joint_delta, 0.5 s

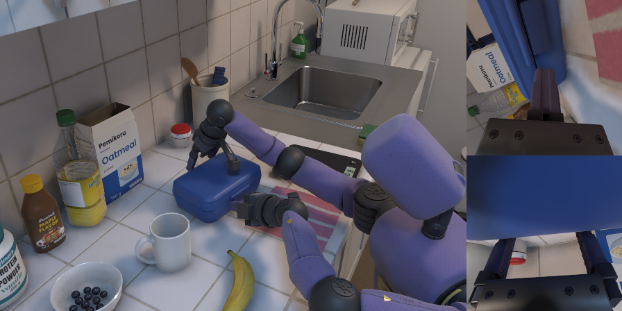R joints 90 67 -34 72 45 -116 39, 381 -483 68, 21 -35 -91, 84 54 -1, 68. L joints 109 -18 -89 84 42 -45 138, 340 -305 46, 43 -81 -41, 8 48 -87, 0. Torso joints 223. Camera 549 426 647, -23 -82 -52, -96 27 0

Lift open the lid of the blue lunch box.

R488500513503498498505501 L500497499494502502497501
